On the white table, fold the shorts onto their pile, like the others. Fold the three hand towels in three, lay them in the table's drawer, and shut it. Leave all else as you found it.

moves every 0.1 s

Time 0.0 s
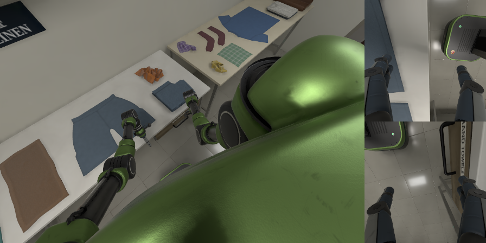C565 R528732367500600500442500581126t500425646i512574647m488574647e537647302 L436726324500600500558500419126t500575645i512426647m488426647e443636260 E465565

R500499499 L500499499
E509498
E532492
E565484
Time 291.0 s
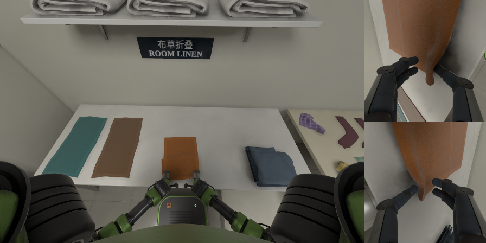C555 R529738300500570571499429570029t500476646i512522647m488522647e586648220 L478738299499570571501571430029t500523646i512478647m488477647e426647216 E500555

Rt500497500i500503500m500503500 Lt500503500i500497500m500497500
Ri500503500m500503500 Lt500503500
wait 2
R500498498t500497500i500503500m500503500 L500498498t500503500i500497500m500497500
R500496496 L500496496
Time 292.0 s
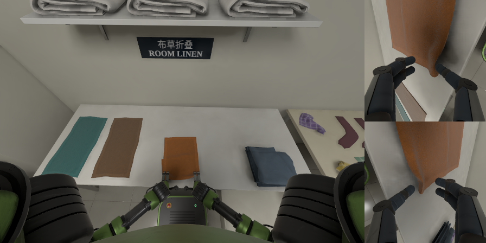C555 R529731295500571571499429571043t500469646i512529647m488529647e591646219 L479731295499571571501571429042t500530646i512471647m488471647e421645215 E500555

R500466502495500500500t500495500i500505500m500505500 L499466502495500500500t500505500i500495500m500495500
R500466515494500500500 L500466515494500499500
R500468524494500500500t500495500i500506500m500506500 L499468524494500500500t500506500i500494500m500494500
R500471531494500500500 L500471531494500500500t500504500
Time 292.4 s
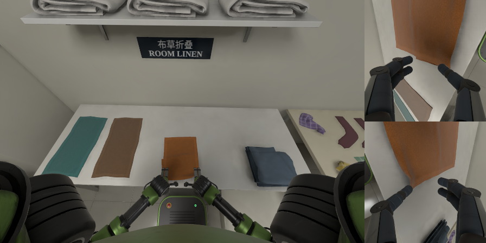C555 R529721299499575566499434575053t500464646i512534647m488534647e589646216 L478721299499575566501566425053t500536646i512466647m488466647e423645212 E500555

R500477534494500500500t500495500i500506500m500506500 L500477534494500500500t500506500i500494500m500494500
R500484536493500500500t500496500 L500484536493500500500t500504500
R500491538493500500500t500494500i500506500m500506500 L500490538493500500500t500506500i500494500m500494500
R500495541492500500500 L499495542492500500500t500504500
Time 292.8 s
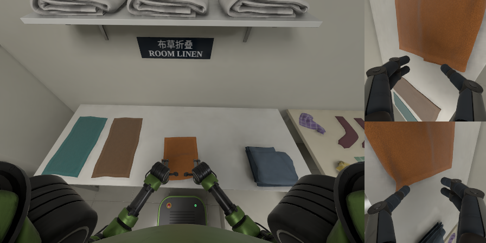C555 R529716310499580561499439580065t500459646i512540647m488540647e578650218 L478716310500580560501560420065t500542646i512460647m488460647e434649215 E500555

R500497544492500500500t500494500i500506500m500506500 L499498545492500500500t500505500i500494500m500494500
R500498548492500500500 L499499547492500500500
R500499547492500499500t500495500i500505500m500505500 L500499547492500500500t500505500i500495500m500495500
R500499544493500499500 L500499544493500500500
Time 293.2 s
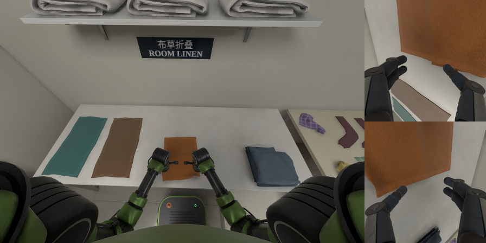C555 R529716324499585553499447585076t500453646i512546647m488546647e567653230 L478716324500585553501553415075t500547646i512454647m488454647e444653228 E500555

R500499537494500500500t500497500i500503500m500503500 L500498537494500500500t500503500i500497500
R500498529496500500500 L499498529
R500498519497500500500 L500498519497500500500
R500499510
